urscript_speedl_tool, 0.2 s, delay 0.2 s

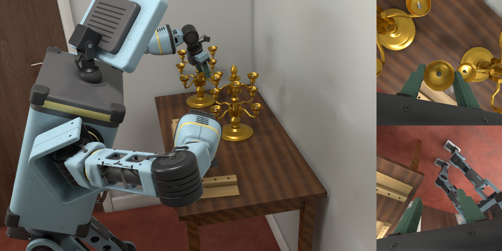R -73 802 1088, -27 95 16, -61 -4 -79, 60. L 10 816 1877, 25 96 15, 56 -2 -83, 48. Base. Camera 1055, -4 50 87, 100 8 0

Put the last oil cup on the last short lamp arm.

speedl(in_tool([0.000, 0.000, 0.000, 0.00, 0.00, 0.00]), a=5) # right
rq_move(116) # right
speedl(in_tool([0.169, 0.177, -0.079, -0.05, -0.01, 0.13]), a=5) # left
rq_move(166) # left
set_base([0.000, 0.000, 0.00])
